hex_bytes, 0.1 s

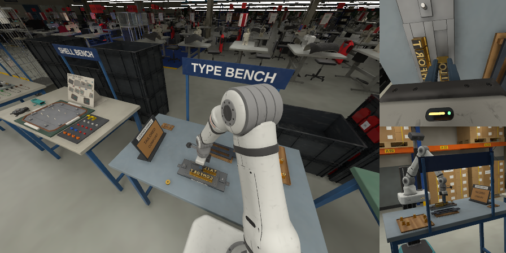R 71 694 416, 0 100 0, 38 0 93, 19. Base. Head 23 42. Camera 752, 0 67 74, 100 0 0

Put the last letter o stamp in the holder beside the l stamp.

7FD7FE80A800800800FF0800800800800800
